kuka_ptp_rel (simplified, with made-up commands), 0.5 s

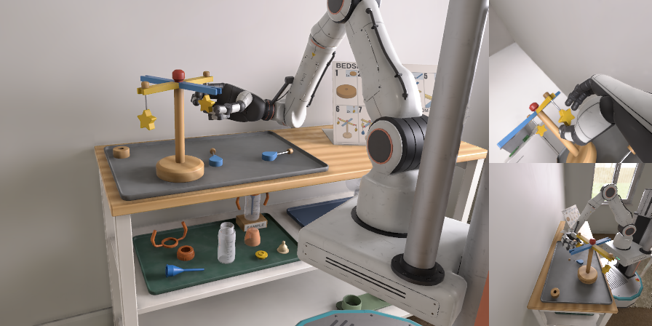R joints 24 31 116 57 119 -111, 601 78 175, -15 99 -1, 95 15 26, 50, tips 21 31 177, 34 102 178, 9 102 178, -14 57 94, -30 55 84. Torso joints 325. Camera -208 819 431, 62 -69 -36, -73 -68 4

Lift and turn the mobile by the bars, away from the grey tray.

PTP_REL {A1 1.43, A2 0.61, A3 -1.15, A4 -1.73, A5 1.09, A6 0.01}
GRIP(50.4)
